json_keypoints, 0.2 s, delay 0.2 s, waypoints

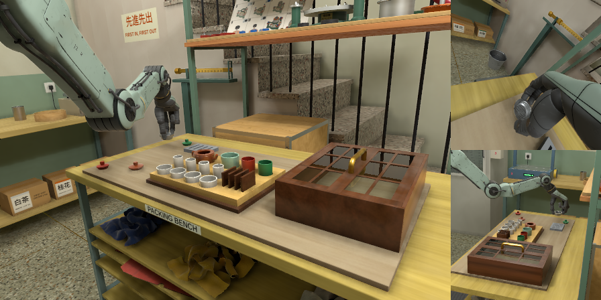R 764 313 72, 0 0 -100, 91 41 0, 49, tips 20 21 149, 31 90 150, 8 88 150, -13 49 74. Base. Camera -151 -499 351, 82 49 -29, 50 -87 -5
{"arm": {"points": [763.5, 312.2, 192.4, 732.2, 298.6, 72.3, 795.2, 326.8, 72.5], "thumb": [19.8, 20.8, 148.7], "index": [30.5, 89.6, 149.8], "middle": [8.3, 88.2, 149.9], "ring": [-13.2, 48.7, 74.2]}, "base": [0.0, 0.0, 0.000]}

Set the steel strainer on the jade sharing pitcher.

{"arm": {"points": [753.8, 290.6, 232.8, 728.7, 281.1, 112.7, 779.6, 299.9, 112.8], "thumb": [20.6, 31.5, 147.6], "index": [29.9, 84.8, 149.2], "middle": [8.3, 82.7, 148.7], "ring": [-13.2, 48.7, 72.2]}}
